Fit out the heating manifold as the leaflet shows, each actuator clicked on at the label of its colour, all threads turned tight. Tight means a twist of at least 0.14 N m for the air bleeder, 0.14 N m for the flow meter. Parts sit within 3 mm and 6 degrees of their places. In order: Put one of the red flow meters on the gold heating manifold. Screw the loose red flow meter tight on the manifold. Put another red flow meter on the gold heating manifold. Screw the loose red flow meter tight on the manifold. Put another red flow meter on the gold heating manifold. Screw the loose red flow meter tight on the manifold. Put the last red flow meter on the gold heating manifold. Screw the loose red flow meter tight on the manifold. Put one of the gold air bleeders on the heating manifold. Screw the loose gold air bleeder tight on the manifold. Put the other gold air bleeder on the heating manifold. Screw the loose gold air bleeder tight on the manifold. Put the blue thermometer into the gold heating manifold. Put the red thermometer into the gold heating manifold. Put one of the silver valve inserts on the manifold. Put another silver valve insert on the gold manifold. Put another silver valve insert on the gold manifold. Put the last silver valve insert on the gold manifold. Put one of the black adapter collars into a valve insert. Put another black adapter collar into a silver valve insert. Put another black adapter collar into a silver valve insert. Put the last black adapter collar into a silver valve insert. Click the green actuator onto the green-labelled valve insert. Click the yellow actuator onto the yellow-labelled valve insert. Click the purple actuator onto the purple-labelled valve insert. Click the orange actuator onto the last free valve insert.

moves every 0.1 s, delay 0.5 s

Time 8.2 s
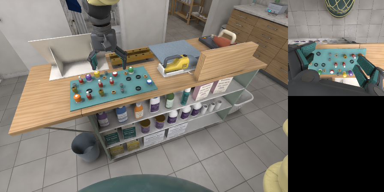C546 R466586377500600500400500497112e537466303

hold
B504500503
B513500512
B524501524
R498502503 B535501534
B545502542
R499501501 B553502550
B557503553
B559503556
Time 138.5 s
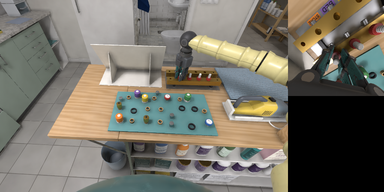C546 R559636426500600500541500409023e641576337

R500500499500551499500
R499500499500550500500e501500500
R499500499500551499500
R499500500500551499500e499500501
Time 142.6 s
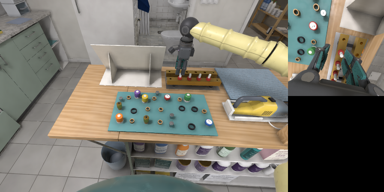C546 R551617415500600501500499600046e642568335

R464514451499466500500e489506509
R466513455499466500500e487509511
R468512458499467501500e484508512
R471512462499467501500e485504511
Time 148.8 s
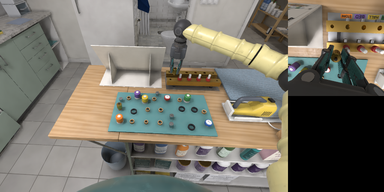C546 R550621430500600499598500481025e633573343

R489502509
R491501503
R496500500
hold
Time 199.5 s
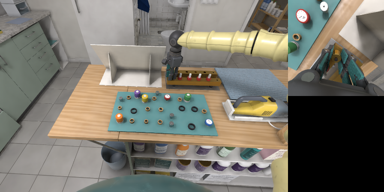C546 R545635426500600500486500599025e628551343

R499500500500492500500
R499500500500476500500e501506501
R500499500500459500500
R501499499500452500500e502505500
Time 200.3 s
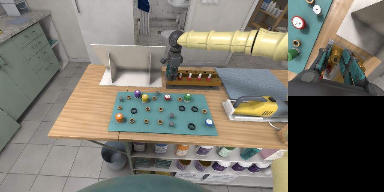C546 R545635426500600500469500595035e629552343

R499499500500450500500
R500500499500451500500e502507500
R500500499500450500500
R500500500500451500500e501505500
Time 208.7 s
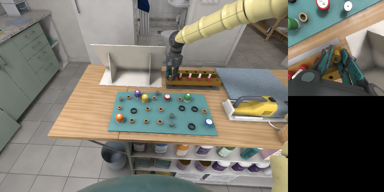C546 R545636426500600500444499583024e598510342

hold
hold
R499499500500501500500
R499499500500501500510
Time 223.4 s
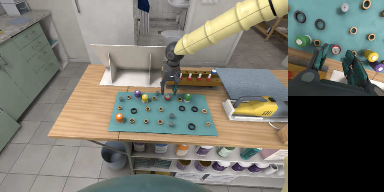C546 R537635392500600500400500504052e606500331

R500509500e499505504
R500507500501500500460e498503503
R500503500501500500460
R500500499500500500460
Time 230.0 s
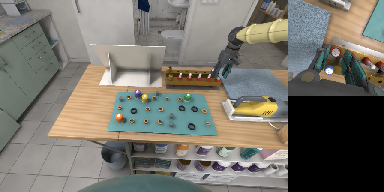C546 R619625422500600500400500503043e644519314

R437506483e477486511
R437509483e475488513
R437510483e473488515
R437511482e471490516
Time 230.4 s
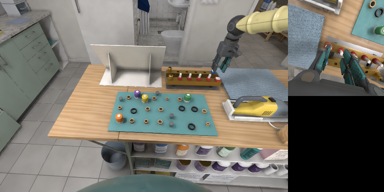C546 R605616419500600500400500504038e639511314

R437511482e468491517
R440511484500501501500e467492517
R443511485e466493517
R449511488e468496517
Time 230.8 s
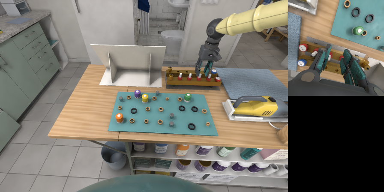C546 R578619412501600500400501504038e628505319

R453510491e470499516
R460510495e472501515
R465510497e475503514
R472510500e479504512
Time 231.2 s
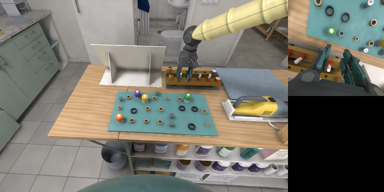C546 R551624404501600500400501505038e613501327

R478510501e483505511
R485510500e489506508
R492508499500500500500e493505506
R497505500
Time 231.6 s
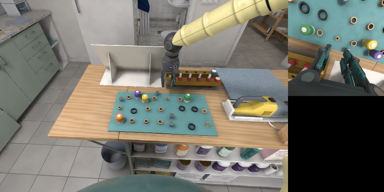C546 R532629401500600500400500505038e600501334

R499501500
hold
hold
hold
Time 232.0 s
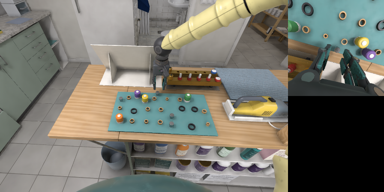C546 R523633401500600500400500505038e594502338

hold
R500500500
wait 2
R500506500
R500512500
R499515500
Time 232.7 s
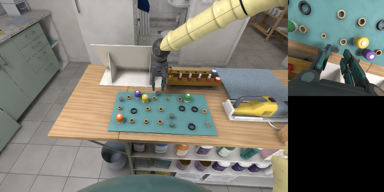C546 R523634401500600500400500505038e594503338

R499515500
R500513499
R500511499
R500509500
R500506500500500500462
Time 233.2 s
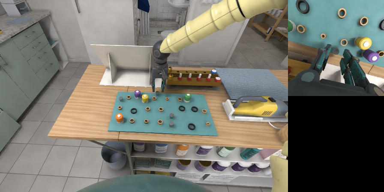C546 R523639401500600500400500505038e592505340

R500503500e502503501
Re503502500
hold
hold
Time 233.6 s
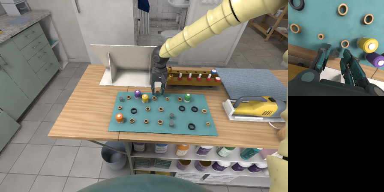C546 R523644401500600500400500505038e591507342

hold
hold
hold
R500489500
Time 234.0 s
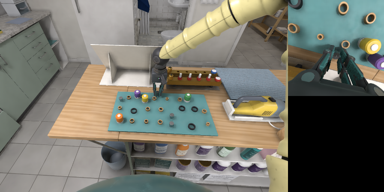C546 R523645401500600500400500505019e591508342

R500477500
R502464501e511485486
R506457503e516484483
R515457508e520486482
R524462512e523491483
R536469519e527498486
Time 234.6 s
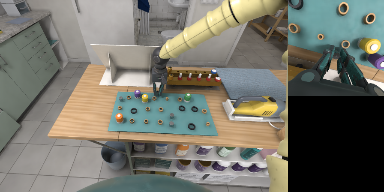C546 R523642401500600500400500505019e592505340

R546476524e530503488
R551486526e529508491
R553492527e527512494
R554496528e525514496
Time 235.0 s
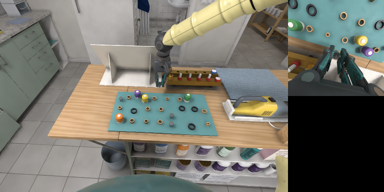C546 R528624404500600500400500505019e601499332

R554498528e521515498
R554499528e519515499
R553499528e517516500
R550500526e514516501
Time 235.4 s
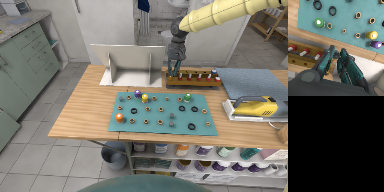C546 R548615414500600500400500505019e614503328

R546501524e511516503
R541502522e508514504
R536504519e506514505
R531506516e505513505
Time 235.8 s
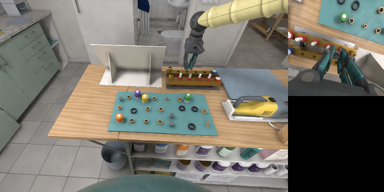C546 R572614426499600499400499505019e623510327

R526508514e504513505
R520509511
R515511508
R508510505
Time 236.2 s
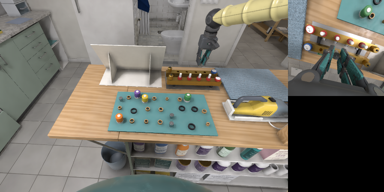C546 R593614437499600499400499505019e627517329

R503509502
R500505500
hold
hold
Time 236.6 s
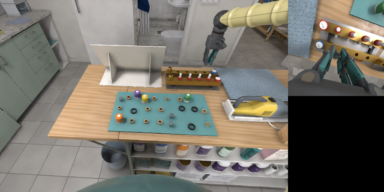C546 R604618442500600499400500505019e628523331

hold
hold
hold
R499499499
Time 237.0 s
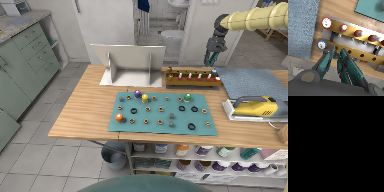C546 R605622443500600500400500505019e628524332

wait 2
R499499500
hold
R499504500
R499513500
R499519500
R499520500
R500516499e502509503
R500510499e503507501
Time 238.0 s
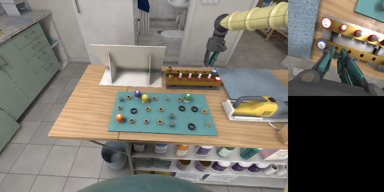C546 R605622443500600500400500505019e628524332

R500505499
R499503500
R499504500
R499504500
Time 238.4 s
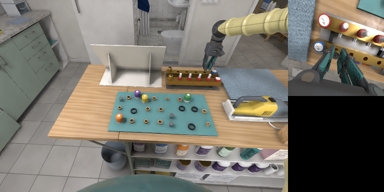C546 R605631443500600500400500505019e628528334

R499503499
hold
hold
hold
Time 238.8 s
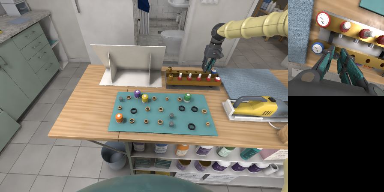C546 R605633443500600500400500505019e628529335

R500503500
R500507500
R499507500
R499503500500500500511
hold
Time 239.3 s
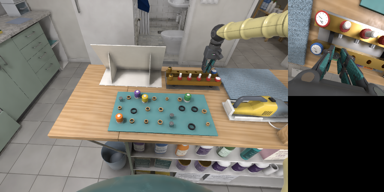C546 R605634443500600500400500505019e628529335

R499500499
hold
R500500500
hold
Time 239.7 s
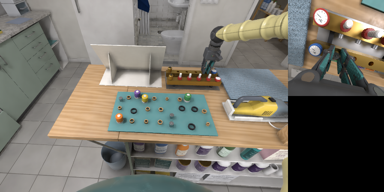C546 R605636443500600500400500505024e628530336

hold
hold
R499488500
R499477499
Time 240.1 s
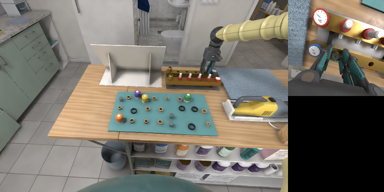C546 R605637443500600500400500505030e628530336

R498467498e502486491
R496464495500500500508e503485490
R491468489e503481487
R484476480e504479485
R474484469e506478482
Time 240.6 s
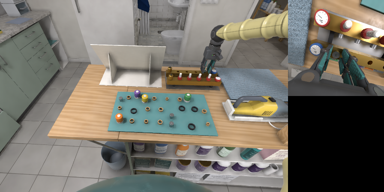C546 R605632443500600500400500505030e628528334

R467491459e506477480
R463500453e505478480
R461505452e504481483
R461509452499501500500e501483486
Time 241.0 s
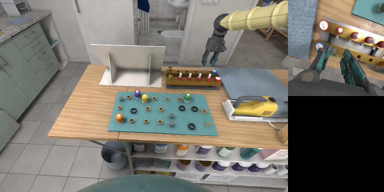C546 R601619438500600500400500505038e630520328

R461512451e498484488
R461512450e496485490
R462511451e494486493
R461512452e491485495
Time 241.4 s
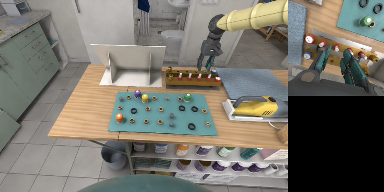C546 R586618419500600501400500505038e632510320

R461512453e487485497
R464511455e485486499
R466510457e484487501
R470509462e484488502
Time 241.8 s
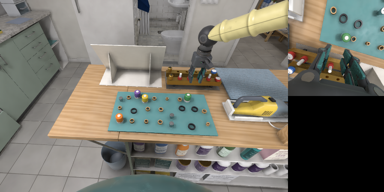C546 R569623398501600501400501506038e630502315

R473509466e483490503
R476508471e484491504
R479507475e485493504
R483506479
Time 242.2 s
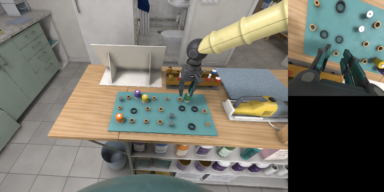C546 R554628378501600501400501506038e623495315

R486505482
R490504488
R493504492
R496503496
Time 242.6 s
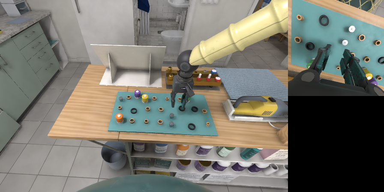C546 R543632365501600500400501506038e615491316

R499501498
hold
hold
R500505500
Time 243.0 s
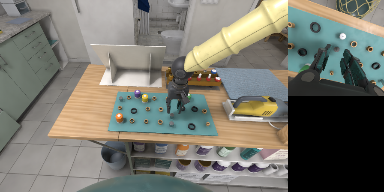C546 R538634359501600500400501506038e610489318

R501512501
R501515501e497507510
R500515500e497507510
R500514500
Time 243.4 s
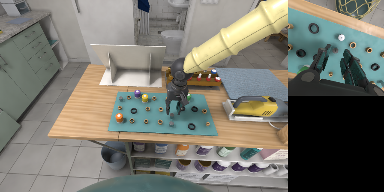C546 R538634358500600500400500506038e609489318

R500511500
R500508500
R500507500500500500462
hold
